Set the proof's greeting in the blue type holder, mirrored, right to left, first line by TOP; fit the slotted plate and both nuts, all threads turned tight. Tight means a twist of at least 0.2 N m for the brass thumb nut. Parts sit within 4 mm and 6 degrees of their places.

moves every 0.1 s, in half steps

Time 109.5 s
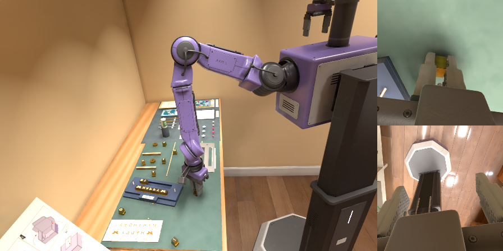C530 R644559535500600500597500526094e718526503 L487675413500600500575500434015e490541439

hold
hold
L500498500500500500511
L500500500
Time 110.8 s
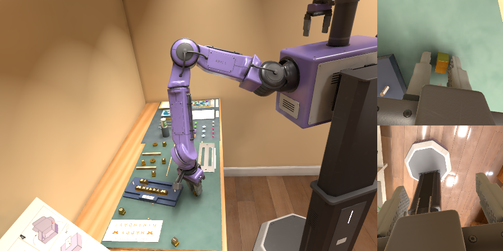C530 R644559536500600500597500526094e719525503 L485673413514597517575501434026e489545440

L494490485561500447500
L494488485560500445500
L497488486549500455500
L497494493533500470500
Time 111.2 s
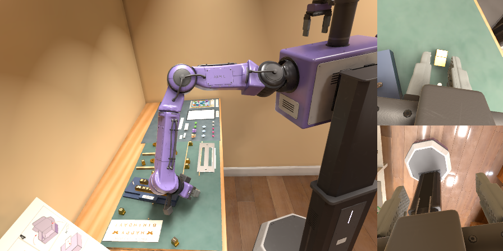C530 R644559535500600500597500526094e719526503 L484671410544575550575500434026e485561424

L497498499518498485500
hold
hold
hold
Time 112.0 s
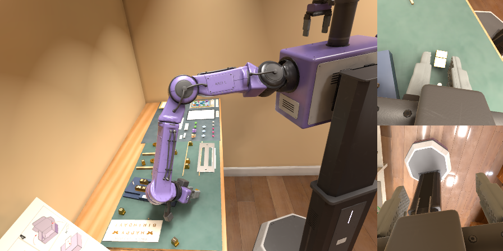C530 R644559535500600500597500526094e718525503 L484673411548568556576500435026e485566420

L507514508
L504508505
L503504501500500500474
hold
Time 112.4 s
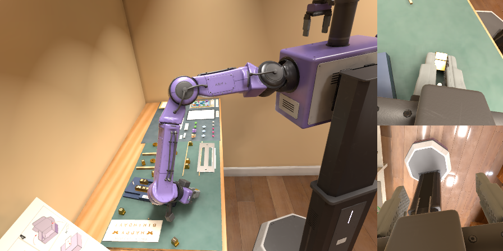C530 R644559535500600500597500526094e718525503 L485674412548568556576500435015e485567419

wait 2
L500496500
L500476500
L500454500
L500454500
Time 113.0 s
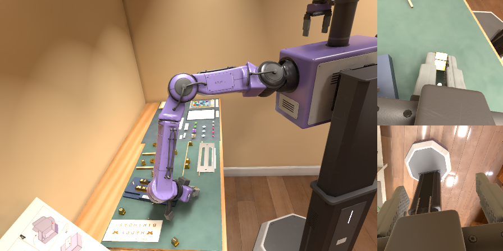C530 R644559535500600500597500526094e718525503 L485670412548568556576500435015e485564422

L503468501497500503500
L503488501485500512500
L501502502471500524500e505446552
L501508504458500535500
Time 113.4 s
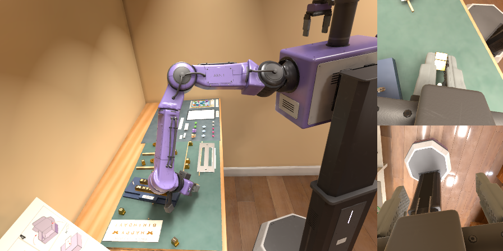C530 R644559535500600500597500526094e718525503 L485667412544573552576500435015e485557429

L501508504450500543500
L503506501445500547500
L502504499445500547500e531432569
L501502497451500540500
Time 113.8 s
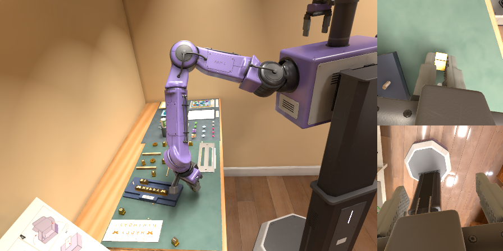C530 R644559536500600500597500526094e718526503 L485668412516597520576501435015e489544443

L499502498461500532500e524452519
L497502497466500528500e519456488
L499500498469500525500
L502496499470500522500
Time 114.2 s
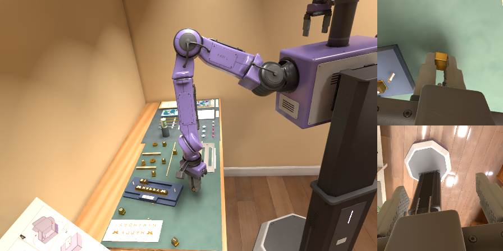C530 R644559535500600500597500526094e718526503 L485669412496600497576501434015e493536444

L504496499470500522500e515522595
L500498500471500524500e521542622
L498498501467498530500e539564646
L496494500459498537500
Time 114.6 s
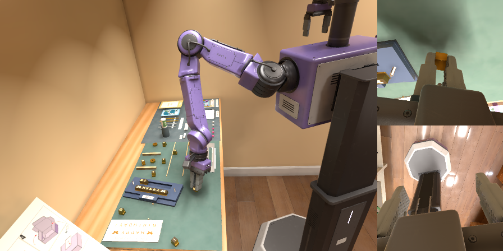C530 R644559536500600500597500526094e718526503 L485668412481596478576500435015e498542465

L499490496448500544500
L503488497443500548500
L508488499445500547500
L507488502452500542500e717648584
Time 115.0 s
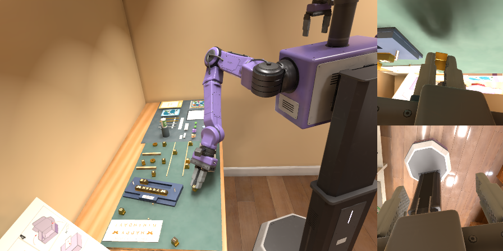C530 R644559536500600500597500526094e718526503 L485666412456573448575499434015e528569500

L505498502465500533500
L503518501481500518500
L500532500
L498534501499500503500
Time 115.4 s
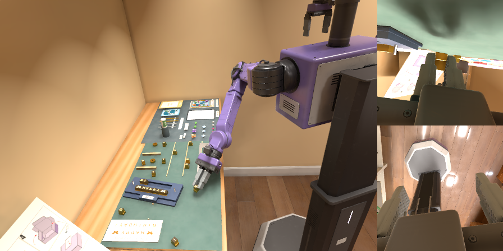C530 R644559535500600500597500526094e718526503 L486668412446557438575499434015e553588503

L499528503
L499520503
L501514502
L500510500
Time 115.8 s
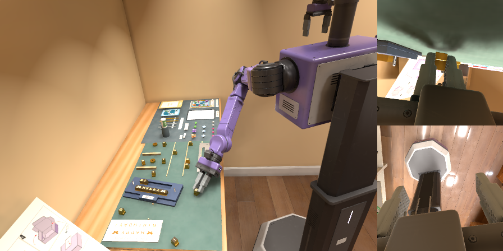C530 R644559535500600500597500526094e718526503 L486673413446556438575500434015e555592502

L498506501
hold
hold
hold
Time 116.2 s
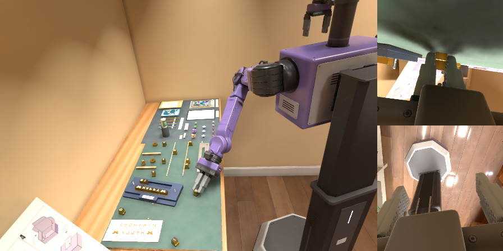C530 R644559535500600500597500526094e718526503 L486674413446557438575500434015e555593502

L502500499500500500513
hold
L500498500
L500478500
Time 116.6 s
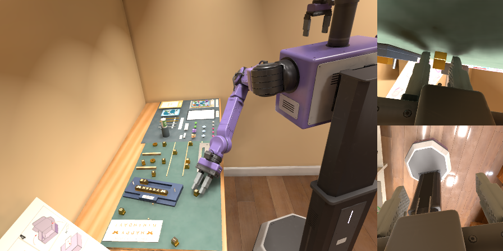C530 R644559535500600500597500526094e718526503 L486674413446557438575500434028e555593502

L500454500
L500450500500498500500
L499460498502496499500
L502480495509482495500
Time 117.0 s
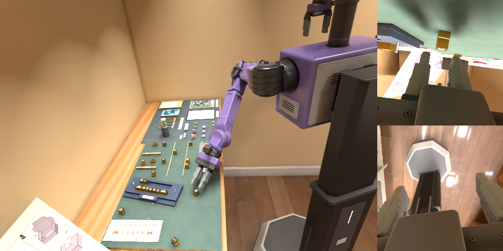C530 R644559535500600500597500526094e718526503 L486666413447557438576500435028e552585504

L503494492517464487500
L506506493528448483500
L506510493534438483500
L510508492539434485500
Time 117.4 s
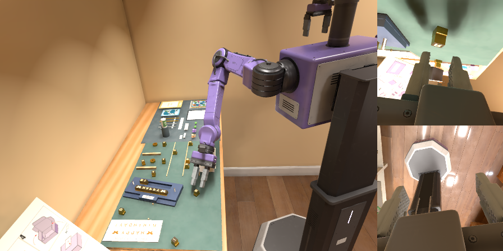C530 R644559536500600500597500526094e718526503 L487666411471570435592501460028e527565499

L509508495541432489500
L509506496543432494500
L506506500544432498500
L504506500544432502500
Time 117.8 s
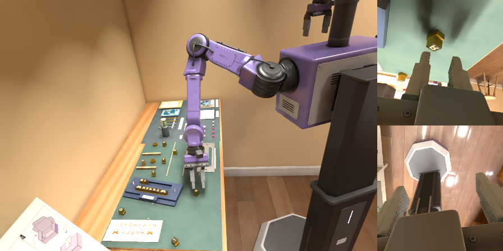C530 R644559535500600500597500526094e718526503 L488667411501587451600501504028e503545475

L503506501541432508500
L498504501541432512500
L496502501538434515500e481456344
L496502501532440518500
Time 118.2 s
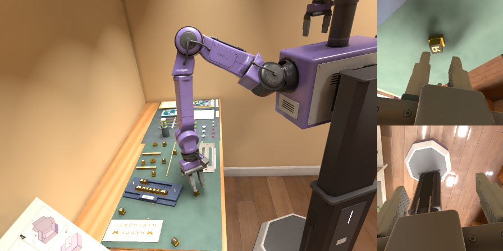C530 R644559535500600500597500526094e718526503 L488668411510597479589500547028e494534444

L494502502526448518500
L495502504522456517500e511484401
L497502503517466515500e509492441
L496500501511474513500e505496474
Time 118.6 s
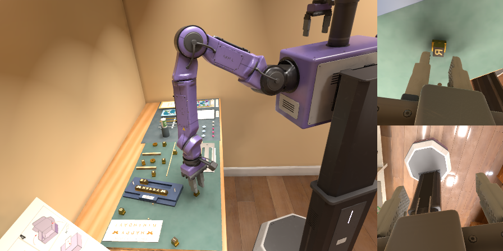C530 R644559535500600500597500526094e718526503 L488668411503600497570500571028e496531426

L496498500507484508500
hold
hold
hold
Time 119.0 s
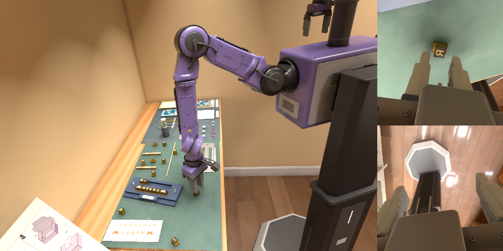C530 R644559535500600500597500526094e718526503 L487668411500600500565500576028e496530424

L499510498
L499520496
L501528497
L499526498
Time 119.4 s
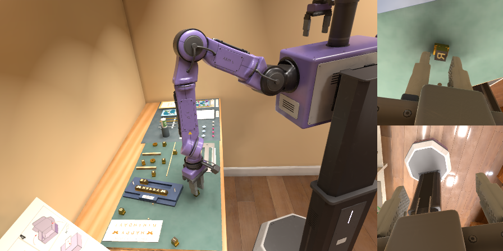C530 R644559535500600500597500526094e718526503 L487671410500600500565500576028e494533423

L500520500
L498512501500502500500e491512505
hold
hold
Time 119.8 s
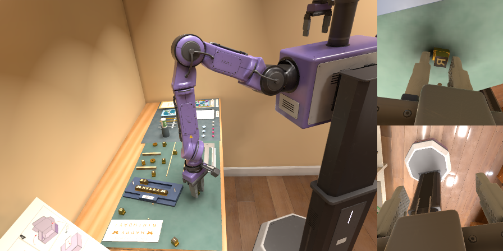C530 R644559535500600500597500526094e719525503 L487674410500600500566500575028e493536423

hold
L500500500500500500472
hold
hold
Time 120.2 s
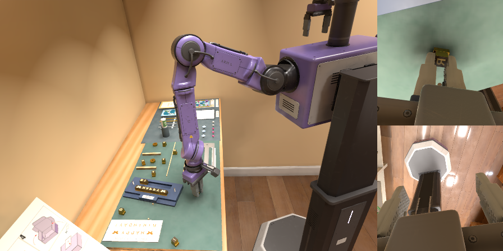C530 R644559535500600500597500526094e719525503 L487674410500600500566500575015e493536423

hold
L500496500
L500474500e507480534
L498450501e514466570
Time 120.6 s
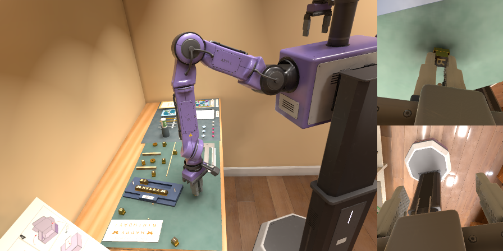C530 R644559535500600500597500526094e718525503 L487672410500600500566500575015e493535425

L489438504500496500500e519464593
L475442512500492500500
L440462523500486500500
L408482533500480500500
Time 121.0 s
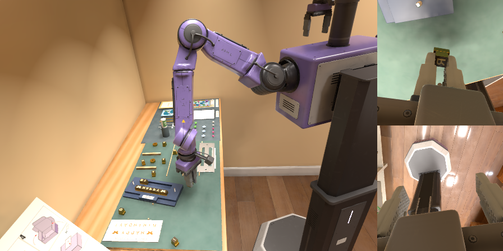C530 R644559536500600500597500526094e718526503 L480662413499600500561500579015e497530441

L387498539499476498500
L382502543500474500500
L380500544500472500500
L382498545501472502500
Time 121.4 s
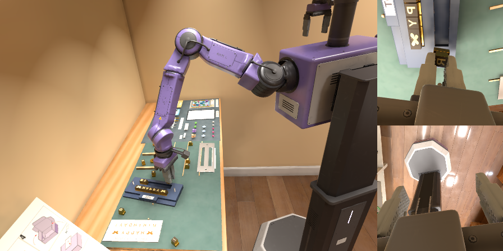C530 R643559535500600500597500526094e718526503 L457662421501600499547500588015e495537453

L384502543501474502500
L389508541501474502500
L413512531501480502500
L443510520501486502500
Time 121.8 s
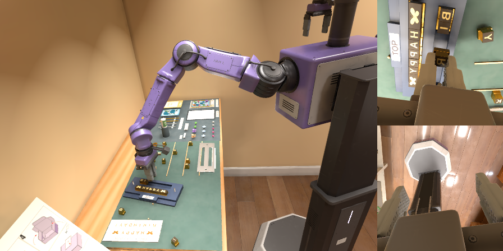C530 R644559535500600500597500526094e719526503 L439663428501600499534500594015e491548456

L473506508
hold
L500498500
hold
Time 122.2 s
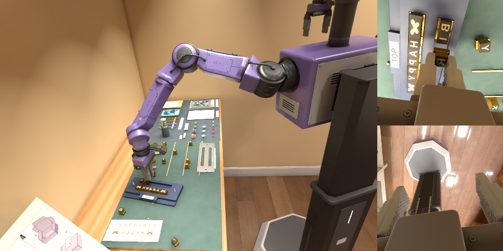C530 R644559535500600500597500526094e718526503 L437664429500600500533500595015e490550455

hold
L498510501
L500518500
L499524498
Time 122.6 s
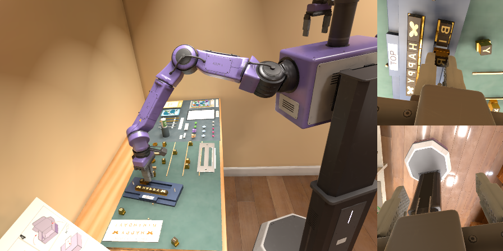C530 R644559535500600500597500526094e718526503 L436666429500600500533500595015e490551455

L500522500
L500518500
L501516502
L500516500
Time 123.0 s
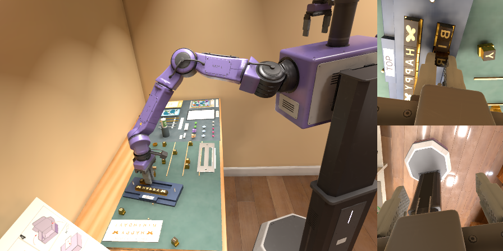C530 R644559535500600500597500526094e718526503 L436670429500600500533500595015e489554454

L497516499
hold
L498504501
hold
hold
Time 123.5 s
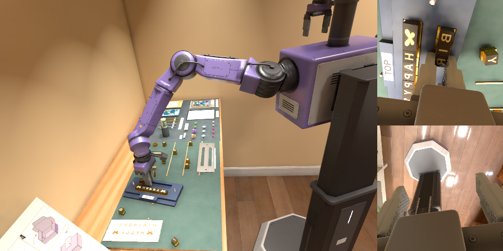C530 R644559535500600500597500526094e718526503 L436672429500600500533500595015e488555453

hold
L502500499500498500510
L500500500500498500509
L500500500500500500500
hold
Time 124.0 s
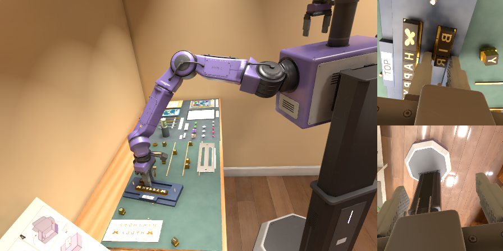C530 R644559535500600500597500526094e718526503 L436672429500600500532500595024e488555453

L502486499
L500462500
L503454507500498500500e515470522
L505470519500496500500
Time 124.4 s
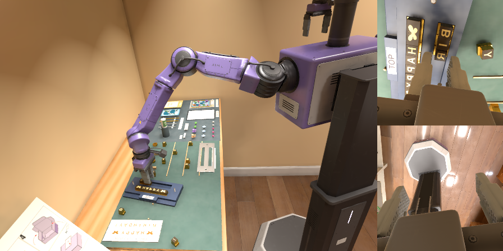C530 R644559535500600500597500526094e718526503 L436668429500600500532500595024e490552455

L511490545500490500504
L517500577500482500500
L522500603500478500500
L527500616500476500500
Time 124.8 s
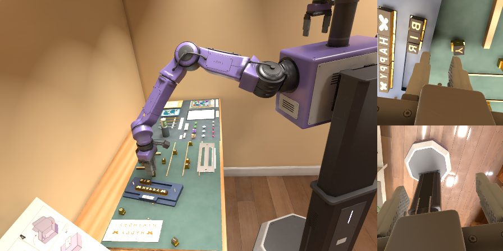C530 R644559535500600500597500526094e718526503 L439665442500600500523500597028e493550463

L527502616500474500500
L529506615499474498500e538508567
L525512598499478498500e532516556
L517514571502484499500e524516540
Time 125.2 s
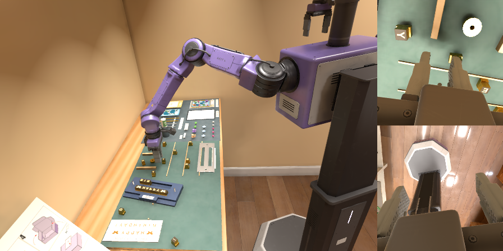C530 R644559535500600500597500526094e718525503 L444666463500600499507501600028e501550475

L508512538e511510517
L502506516e502506506
L500502504500500500500e500502500
hold
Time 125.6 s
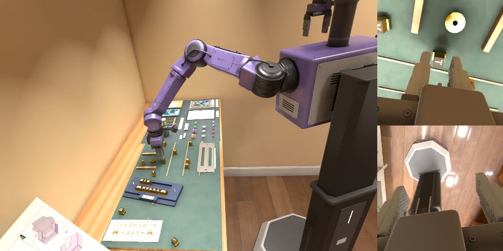C530 R644559535500600500597500526094e718526503 L445668468500600500503500600028e502552478

hold
hold
L499510498500498500500
L499518498
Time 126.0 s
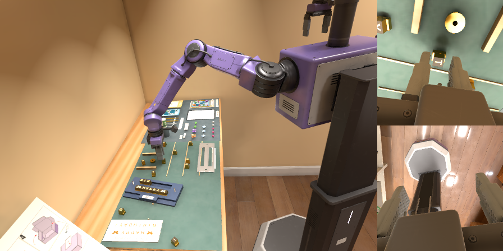C530 R644559535500600500597500526094e718526503 L445668468500600500503500600028e502552477

L499526498500498500500
L500526500
L500520500
L500512500500500500472
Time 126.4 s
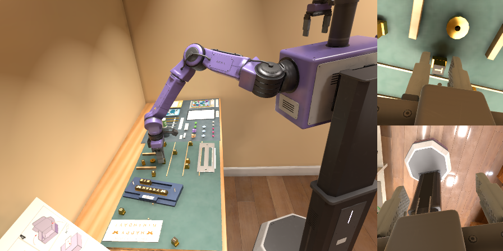C530 R644559535500600500597500526094e718526503 L445673468500600500502500600028e500556477

hold
hold
hold
L502496499
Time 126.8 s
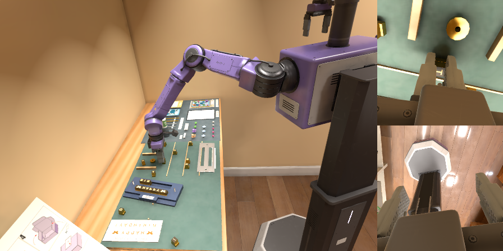C530 R644559535500600500597500526094e718526503 L445674468500600500502500600015e500556477

L502476499
L500450500500498500500
L500436494500488500500
L501440485500472500500
